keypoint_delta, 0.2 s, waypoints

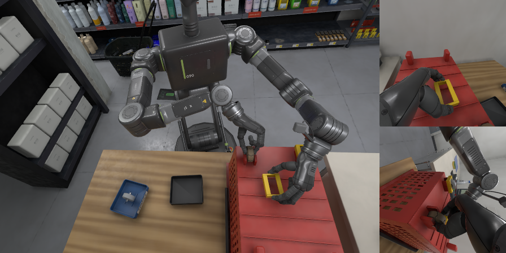R 136 619 329, -7 77 -64, 100 1 -9, 7, tips 15 29 124, 16 59 125, 6 43 73, -10 40 65, -21 39 58. L 189 632 211, -64 77 1, 2 0 100, 65, tips 15 -8 125, 23 -88 125, 6 -88 125, -10 -42 56, -22 -41 51. Base. Camera 908, -10 80 59, 99 13 0

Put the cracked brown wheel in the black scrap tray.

R500494501507501499493500500t506543477i508460475m500500497r500500497l501501497 L501500501499500486500500514t504451487i498526497m500525494r500500500l501501500 B501500500
